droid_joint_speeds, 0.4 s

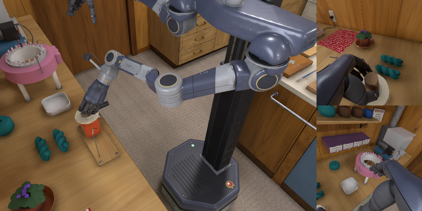R joints 79 103 -46 105 72 -105 84, 444 -394 475, 36 14 -92, 52 -85 7, 96, tips 15 -11 123, 21 106 124, 4 106 125, -13 106 122, -28 103 103. L joints -32 80 -89 44 35 -82 137, 562 -234 179, 36 -38 -85, -72 -70 1, 40, tips 16 -19 125, 21 -74 126, 5 -74 125, -12 -70 122, -27 -72 109. Torso joints 610. Camera 720 556 925, -39 -58 -71, -83 56 0

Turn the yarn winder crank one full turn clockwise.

[0.05, 0.02, -0.10, 0.08, 0.05, 0.09, 0.15, 0.05, 0.000, 0.011, 0.002, 0.000, -0.008, 0.001, 0.000, -0.008, 0.000, 0.000, -0.012, 0.000, 0.000, -0.007, 0.005, 0.08, 0.11, 0.05, 0.17, 0.04, -0.14, -0.05, 0.40, -0.001, 0.007, 0.001, 0.000, -0.007, 0.001, -0.001, -0.007, 0.002, 0.000, -0.020, 0.000, 0.000, -0.012, 0.001, -0.001]
